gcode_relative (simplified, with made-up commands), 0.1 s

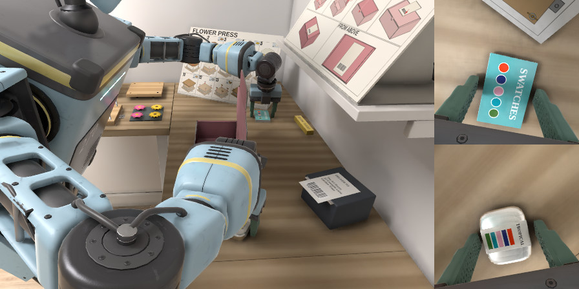R 447 -141 18, 8 19 -98, 91 -42 -1, 68. L 563 432 16, 0 21 -98, 100 -1 0, 70. Base. Camera 406 -615 517, -1 85 -53, 100 3 2

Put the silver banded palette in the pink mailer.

T1 G91 G1 X0.0 Y0.0 Z0.0 A0.0 B0.0 C0.0 S65.3
T2 G91 G1 X0.0 Y0.0 Z0.0 A0.0 B0.0 C0.0 S67.3
